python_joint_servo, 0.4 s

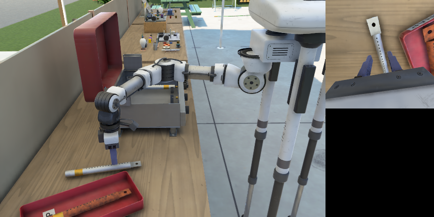R joints 16 93 -90 82 -88 90 -127, 776 252 57, 1 0 -100, -23 97 0, 43. Torso joints 583. Base. Camera 542 1072 674, 5 -89 -45, -100 -4 -3
arm.servo_j([0.274, 1.615, -1.579, 1.426, -1.530, 1.563, -2.217])
arm.gripper.move(0.043)
torso.move(0.583)
base.move(0.000, 0.000, 0.000)

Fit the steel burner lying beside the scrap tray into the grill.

arm.servo_j([0.269, 1.562, -1.627, 1.428, -1.574, 1.508, -2.219])
